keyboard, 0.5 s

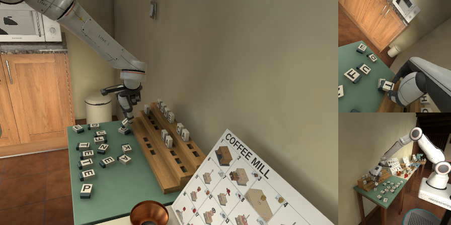R -137 532 968, 16 98 9, -44 -2 90, 12, tips 22 43 176, 22 89 178, 9 63 90, -14 59 80, -31 59 73. Base. Camera 620, 4 46 89, 100 -8 0

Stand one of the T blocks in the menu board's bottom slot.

> d42 r11 s47 i9 e1 l20 x12 middle 0 0 -1 ring 0 1 -1
